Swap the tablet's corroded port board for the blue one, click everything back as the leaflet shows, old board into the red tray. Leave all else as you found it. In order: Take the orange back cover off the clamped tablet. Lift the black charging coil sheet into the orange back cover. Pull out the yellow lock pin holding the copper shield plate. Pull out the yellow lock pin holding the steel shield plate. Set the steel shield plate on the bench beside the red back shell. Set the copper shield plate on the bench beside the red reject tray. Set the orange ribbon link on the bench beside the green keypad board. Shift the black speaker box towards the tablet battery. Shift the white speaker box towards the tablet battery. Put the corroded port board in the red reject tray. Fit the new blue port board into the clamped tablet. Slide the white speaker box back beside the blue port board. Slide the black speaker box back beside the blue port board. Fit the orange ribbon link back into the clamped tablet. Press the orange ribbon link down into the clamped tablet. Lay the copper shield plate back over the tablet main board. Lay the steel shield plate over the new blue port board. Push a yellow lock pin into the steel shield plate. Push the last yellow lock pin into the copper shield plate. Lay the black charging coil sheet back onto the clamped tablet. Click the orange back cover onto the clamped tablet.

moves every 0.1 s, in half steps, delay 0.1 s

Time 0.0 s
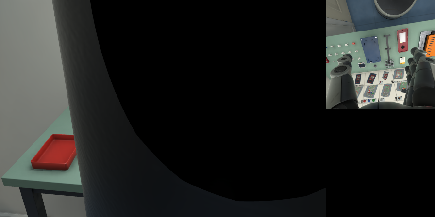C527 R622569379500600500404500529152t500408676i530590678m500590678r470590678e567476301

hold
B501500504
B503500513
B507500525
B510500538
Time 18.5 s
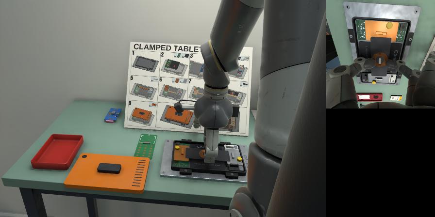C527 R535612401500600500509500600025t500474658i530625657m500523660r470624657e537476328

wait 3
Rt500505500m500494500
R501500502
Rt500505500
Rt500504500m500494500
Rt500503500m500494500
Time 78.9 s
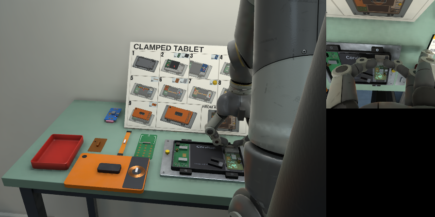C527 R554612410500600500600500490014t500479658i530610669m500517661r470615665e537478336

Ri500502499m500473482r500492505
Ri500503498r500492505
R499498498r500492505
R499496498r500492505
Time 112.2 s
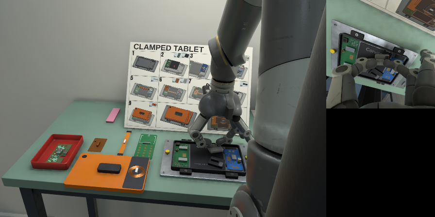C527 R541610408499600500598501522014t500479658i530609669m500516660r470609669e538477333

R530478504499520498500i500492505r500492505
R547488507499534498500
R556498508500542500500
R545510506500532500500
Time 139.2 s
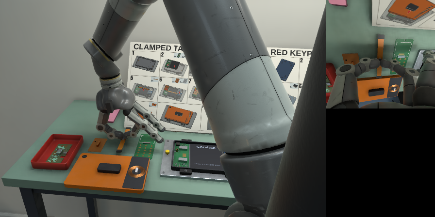C527 R473613421515599499598485490000t500487658i530614666m500508660r470614666e506492351

R523452492498486501500i500492505r500492505
R538474487496470502500i500492505r500492505
R556490483495456502500i500492505r500492505
R569496478495448504500i500493504r500492504
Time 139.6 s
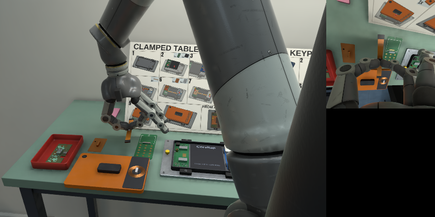C527 R480604419514599500599486507000t500487658i530605672m500508660r470605672e512487346

R574498475495446504500
R574500475495446504500
R573500476495446504500i500498501r500496501
R574500475495448504500
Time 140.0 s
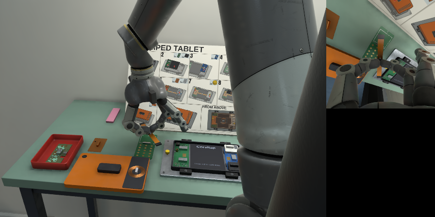C527 R496604414510599502588490547000t500487658i530599675m500508660r470597675e522481339

R577498476495446504500
R575498477495446504500
R575500477495446504500
R574500475495446504500
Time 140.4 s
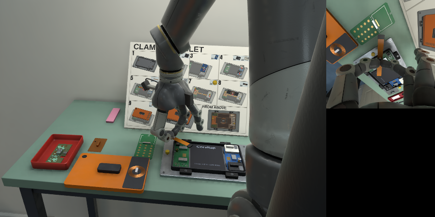C527 R512604408505600503562495579000t500487658i530598675m500508660r470594676e531477331

R574500475495446504500
R571500477495446504500
R560502482496450502500
R546506486496458502500
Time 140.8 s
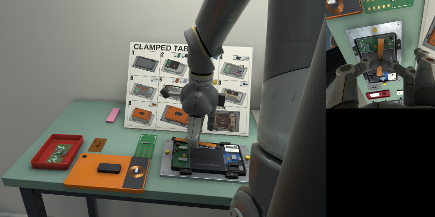C527 R528604403501600501525499597000t500487658i530598675m500508660r470594676e537475325

R533520490496474502500
R524532494
R510524498
R502508499
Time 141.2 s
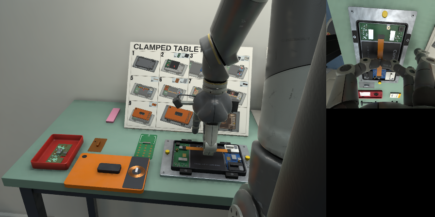C527 R534609401500600499509501600000t500487658i530598675m500508660r470594676e539475326

hold
hold
hold
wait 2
R500508500
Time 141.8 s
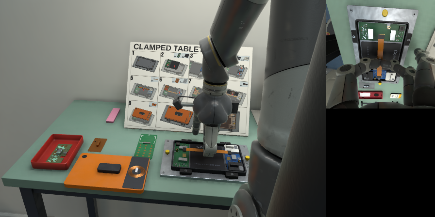C527 R534609401500600500509500600000t500487658i530598675m500508660r470594676e539475327

R501516502
R501520502
R501520502
R500518500
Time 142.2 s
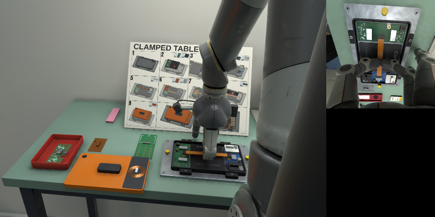C527 R535613401500600500509500600000t500487658i530598675m500508660r470594676e539476329

R500514500
R500516500
R500520500
R498518501
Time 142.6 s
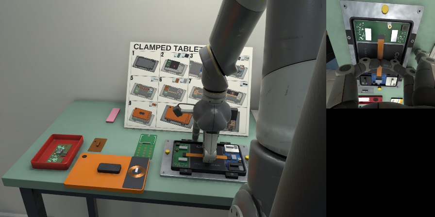C527 R535615401500600500509500600000t500487657i530598675m500508659r470594676e539476331

R498514501
R500504500
R500496500
R498496501
R498496501
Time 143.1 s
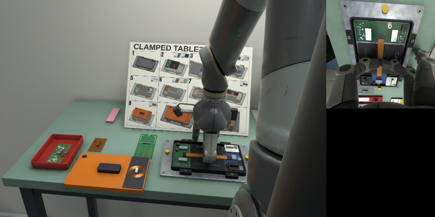C527 R535614401500600500509500600000t500487657i530598675m500508659r470594676e539476331

hold
hold
hold
R498488501
R498480501
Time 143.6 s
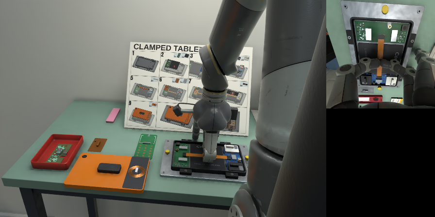C527 R535614401500600500509500600000t500487658i530598675m500508660r470594676e539476331

R498474501i500499500m500488493
R502478499m500491495
R502488499i500498500
Ri500498501m500491495
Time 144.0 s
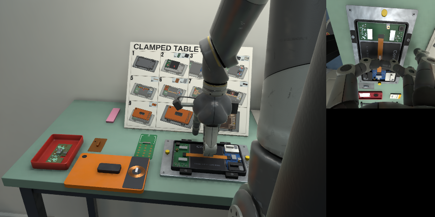C527 R535609401500600500509500600000t500488657i530597676m500506659r470594676e539475327

Ri500498501
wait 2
Rt500503499i500494502m500496498r500494503
Rt500500499i500500499m500499500r500501500
Ri500508496r500508497
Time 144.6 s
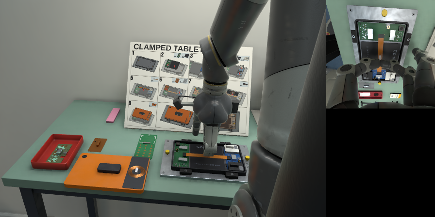C527 R535609401500600500509500600000t500488658i530592677m500507659r470592677e539475327

Rt500500499i500513494m500499499r500513494
Ri500513494r500512494
Ri500509495r500509495
R502500499501500506500r500506496
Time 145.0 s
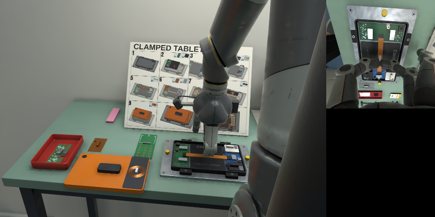C527 R535609401500600500509500600000t500487657i530605671m500507659r470605672e539475327

R504500500501500513500i500503498
R506500499502502519500i500502499r500502498
R504500500503502521500i500502499r500502499
R504500500502500519500
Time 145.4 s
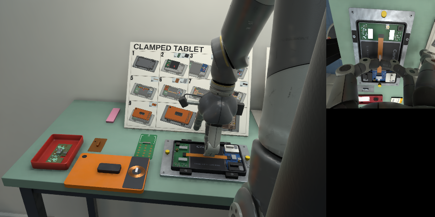C527 R535609401489599501510500600000t500487657i530609668m500507659r470609668e540475326

R504500498502500514500
hold
R500500500
R499500503498500501500
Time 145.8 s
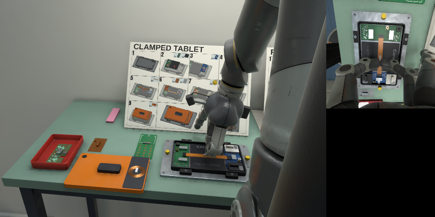C527 R536609401481598502510500600000t500487657i530610668m500507659r470610668e542475326

hold
hold
hold
hold
R502500499501502508500m500498499
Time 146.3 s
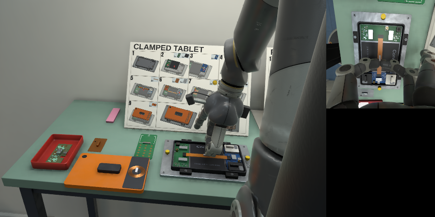C527 R535609401481598501510500600000t500487657i530610668m500507659r470610668e542475327

R504500498503502516500
R505500498501502517500
R504502498500502515500
R500502500500500511500
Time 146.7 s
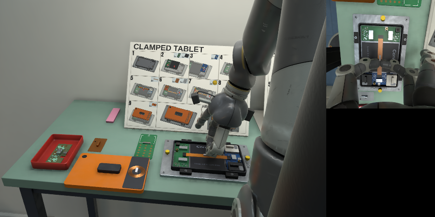C527 R536609401472596503511500599000t500487657i530610668m500507659r470610668e544475327

R500500500
hold
hold
hold
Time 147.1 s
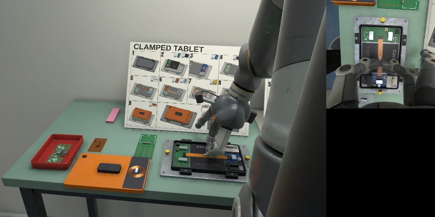C527 R536609401468595503511501599000t500487657i530610668m500507659r470610668e545476328

R500500500502502504500t500502499
R500500500501502508500
R500500500500500509500
R500500500501500508500
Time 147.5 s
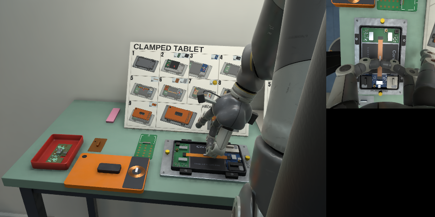C527 R536609401465593504512500599000t500487657i530610668m500507659r470610668e546476329

hold
hold
hold
hold
hold
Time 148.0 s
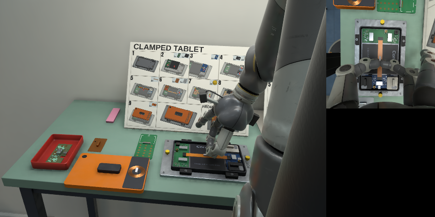C527 R536609401462592505512500599000t500487657i530610668m500507659r470610668e546476329

R503508501500500509500
R504514500500502520500
R506518499502502523500e535514528
R504518498503500521500
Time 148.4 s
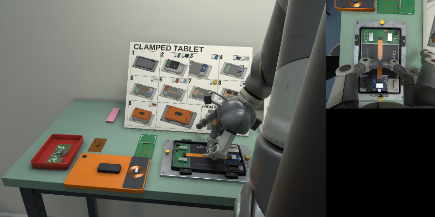C527 R536611401454589505512501599000t500487657i530610668m500507659r470610668e549477332

R502518499502500514500
R501516502
R500518500m500498500
R500522500t500504498m500495498
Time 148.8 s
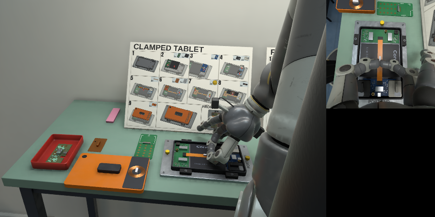C527 R536614401447584507512499599000t500487657i530610668m500507658r470611668e554479336

R500522500t500506497i500496502m500492497r500495503
R500520500494500501500t500507497i500493504m500491497r500492505
R500510500i500492505
R500500500i500492505
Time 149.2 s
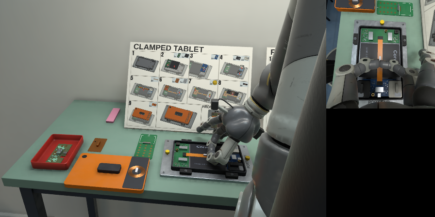C527 R536614401447585508512498599000t500487657i530606671m500505657r470611667e554479336

R499500498i500492504r500492505
R497500499i500495502r500492505
Ri500497501m500492496
Rt500507497i500497501r500492505
Rr500492505
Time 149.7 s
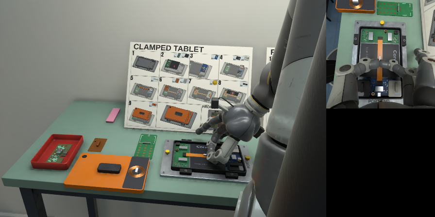C527 R536613401447584507512499599000t500487658i530596676m500505659r470609669e554479336

hold
Rr500492505
hold
Rr500492505
R497494499t500504498i500492503m500497498
R497486499t500501499i500500501m500499500
R500482500i500508497m500500499r500498501
R501482502i500514493m500499499r500503498
